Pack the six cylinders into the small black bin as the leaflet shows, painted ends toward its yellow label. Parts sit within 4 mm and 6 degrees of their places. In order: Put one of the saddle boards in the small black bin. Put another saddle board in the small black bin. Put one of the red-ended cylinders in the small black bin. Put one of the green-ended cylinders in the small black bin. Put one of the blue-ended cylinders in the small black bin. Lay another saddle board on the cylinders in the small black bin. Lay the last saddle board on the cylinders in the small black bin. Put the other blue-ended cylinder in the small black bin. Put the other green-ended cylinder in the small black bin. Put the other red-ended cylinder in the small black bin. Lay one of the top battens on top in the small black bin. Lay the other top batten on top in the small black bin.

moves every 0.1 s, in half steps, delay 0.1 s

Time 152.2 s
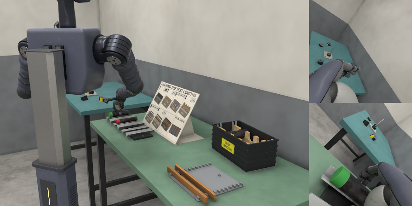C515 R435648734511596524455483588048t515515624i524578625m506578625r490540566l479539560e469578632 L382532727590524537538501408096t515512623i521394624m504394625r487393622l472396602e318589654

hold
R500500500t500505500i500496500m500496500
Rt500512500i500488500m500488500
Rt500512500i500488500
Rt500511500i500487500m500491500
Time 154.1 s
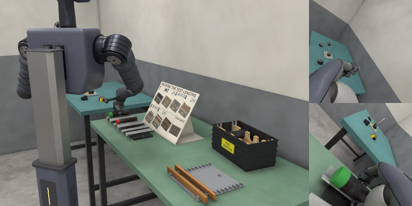C515 R435648734511597523455484588030t515525624i524569626m506571626r490541558l479541553e470578632 L382532728590524537538500408096t515512623i521394624m504394625r487393622l472396602e318589654

R496400499t502532489m500485494e546476504
R497386497t501532488i498484495r499502499e544472505
R498384498e539470508
R496390501e533466511
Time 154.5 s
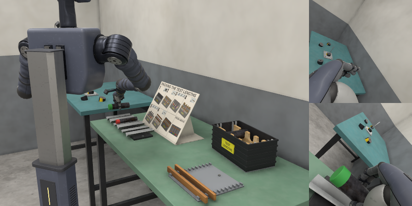C515 R435631734511597524455484588030t517523624i524568625m507569625r490542556l478542551e480574632 L383532727590524537538501407096t515512623i521394624m504394625r487393622l472396602e318588654

R498396500e527464512
R498394498e523460513
R499394496e521460514
R499394496t500533488e518458516
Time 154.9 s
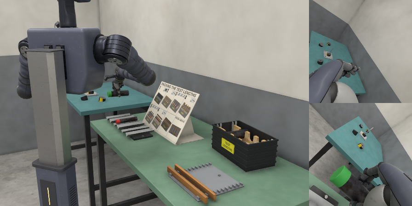C515 R435610734511597524455483588030t517524624i524568625m507569625r490543556l478542551e486567635 L383532728590524537538500408096t515512623i521394624m504394625r487393622l472396602e318588654

R498394498e514456515
R498396498e510454516
R499408496e509456514
R501420496e508462510
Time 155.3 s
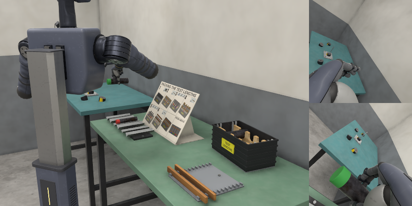C515 R434589734510596524455483587030t516524624i524568625m507569625r490543556l478542551e489558638 L383532727590524537538500408096t515512623i521394624m504394625r487393622l472396602e318588654

R505442493e508474507
R505462493e508484500
Re502492502
Rt500532488
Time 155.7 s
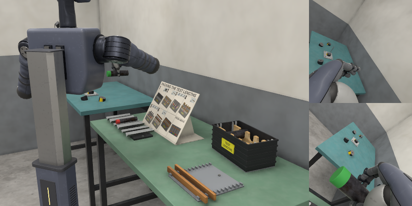C515 R435578733511597524455483588030t516524624i524568625m507569625r490543556l478542551e490552639 L383532727590524537538500408096t515512623i521394624m504394625r487393622l472396602e318588654

R499492496
hold
hold
hold
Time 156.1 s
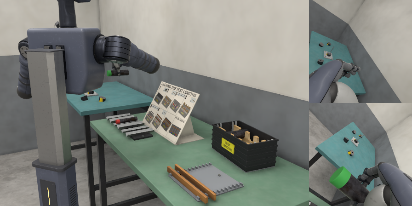C515 R435578734511597524455483588030t516523624i524568625m507569625r490543556l478542551e490552639 L383532727590524537538500408096t515512623i521394624m504394625r487393622l472396602e318588654

R499488494
R496488493
hold
hold
hold
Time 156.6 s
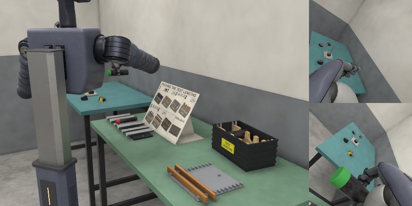C515 R435578733511597524455483588030t516523624i524568625m507569625r490543556l478542551e490552639 L383532727590524537538500408096t515512623i521394624m504394625r487393622l472396602e318588654

B501500498
B507500489
B515500476
R506492501 L506500501 B524499462
B531499450
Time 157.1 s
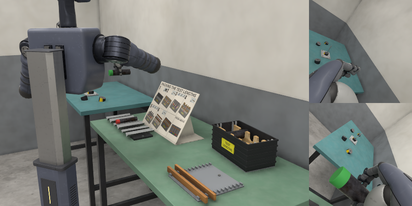C515 R440577734512596524457483589030t516523624i524568625m507569625r490543556l478542551e494552639 L388531730591524534535501406096t515512623i521394624m504394625r487393622l472396602e322588659

R513496501 B538498440
R507494496 L508500500 B543497432
R505490493 B546497427
Rt500533488i498485496 L503496493 B546497427
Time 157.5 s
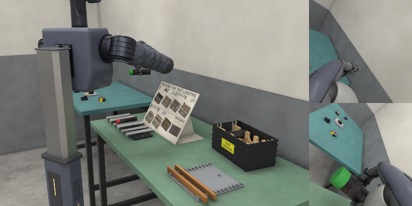C515 R477578738516597521474483595030t516524624i524568625m507569625r490543556l478542551e511552635 L424532744595524517518500402096t515512623i521394624m504394625r487393622l472396602e346589685

B545497428
B543497431
B539498438
R495488495 B533498448
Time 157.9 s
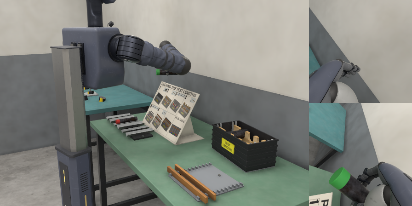C515 R525578734520597517497483599030t514524624i524568626m507570625r490543556l478542551e535552624 L475532752597524494494500400096t515512623i521394624m504394625r487393622l472396602e388588715

B526499459
R489486494 L488494492 B518499472
R485484497t503532488 B509499487
L485496495
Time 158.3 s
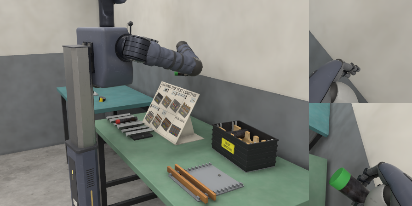C515 R547578728521597515508483598030t514524624i524568626m507570626r490543556l478542551e542552619 L499532751595525484483500401096t515512623i521394624m504394625r487393622l472396602e405588723

R485486499 L485496497
hold
hold
hold
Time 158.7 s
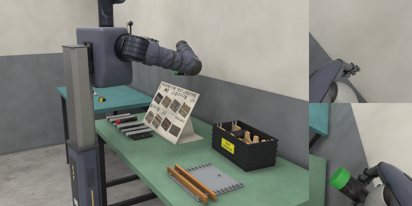C515 R544577728522597515508483598030t515524624i524568626m507570625r490543556l478542551e542552620 L497532751596524484483501401096t515512623i521394624m504394625r487393622l472396602e404588723

hold
hold
hold
hold
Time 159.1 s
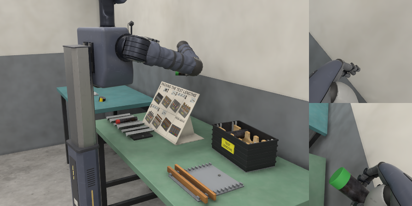C515 R546578728521597515508483598030t515524624i524568626m507570625r490543556l478542551e542552619 L498532751596525484483500401096t515512623i521394624m504394625r487393622l472396602e404588723

R498482492 B500500500
R504474483500498500500t503533488m498485494
R514464460
R521462436498496500500
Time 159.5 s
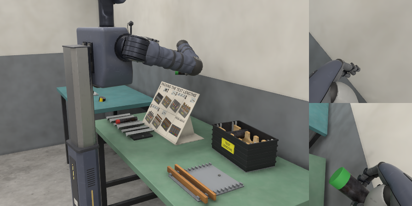C515 R546576727522597515508483598030t515524624i524568626m507570625r490543556l478542551e543552618 L498532751596524484483500401096t515512623i521394624m504394625r487393622l472396602e404588723

R531470407496492501500
R539482389496490501500
R543490380496490499500
R543492378496490499500e528498387
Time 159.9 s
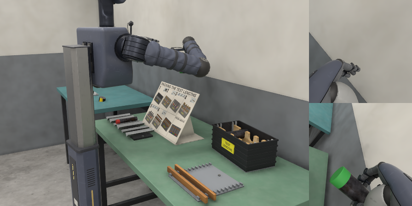C515 R552572710521597514503485599030t515524624i524568626m506570625r490543556l478542551e550552603 L498532751596524484483500401096t515512623i521394624m504394625r487393622l472396602e404589723

R543492380494488501500e521492385
R541492380494488501500e512492389
R541490382496490501500e504490390
R541492380496490501500e497486392
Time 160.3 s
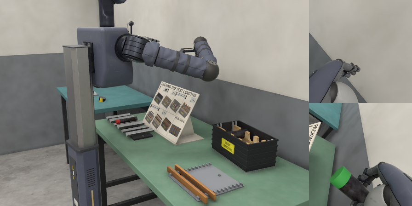C515 R562572684520597513495488599030t515524624i524568626m505570625r490543556l478542551e554552579 L498532751596524484483500401096t515512623i521394624m504394625r487393622l472396602e404589723

R543492380494490499500e490486398
R541492380494490499500e484482399
R541492382496490501500e478478402
R543492382496490501500e473476406
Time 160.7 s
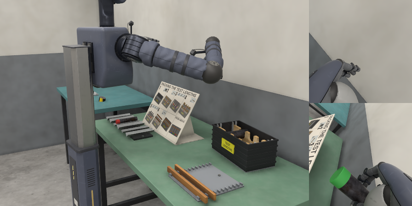C515 R572572659520597511487491599030t515524624i524568626m505570625r490543556l478542551e552549556 L498532751596524484483501401096t515512623i521394624m504394625r487393622l472396602e404588723

R543494382496490499500e471474414
R541502380494490499500e469474423
R541520382494490501500e464480428
R540538387496490499500e463480436
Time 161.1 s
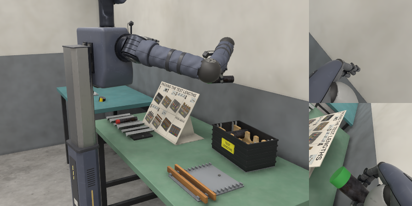C515 R581573634519598510480494598030t515524624i524568626m505570625r490543556l478542551e546544537 L498532751596524484483501401096t515512623i521394624m504394625r487393622l472396602e404589723

R537556391496490499500e466482446
R536566396496492499500e473488461
R535570398496492499500e474492467
R535572400496492499500e483496479
